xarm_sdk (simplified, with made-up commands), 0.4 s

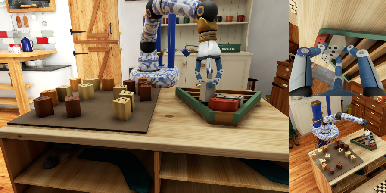R 629 313 121, 19 9 -98, -98 12 -18, 33, tips 0 -36 147, 16 11 147, -14 12 147. Base. Camera 1318 192 285, -94 -16 -30, -17 99 -2
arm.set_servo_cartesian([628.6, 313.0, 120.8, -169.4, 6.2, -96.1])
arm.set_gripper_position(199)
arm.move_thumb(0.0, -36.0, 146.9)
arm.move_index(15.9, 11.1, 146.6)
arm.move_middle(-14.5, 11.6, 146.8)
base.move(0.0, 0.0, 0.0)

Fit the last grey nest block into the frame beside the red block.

arm.set_servo_cartesian([630.1, 318.1, 118.3, -169.1, 5.9, -96.6])
arm.set_gripper_position(112)
arm.move_thumb(0.0, -19.5, 141.9)
arm.move_index(16.3, 2.3, 144.9)
arm.move_middle(-12.8, 0.7, 144.0)
base.move(0.0, -0.2, 0.0)
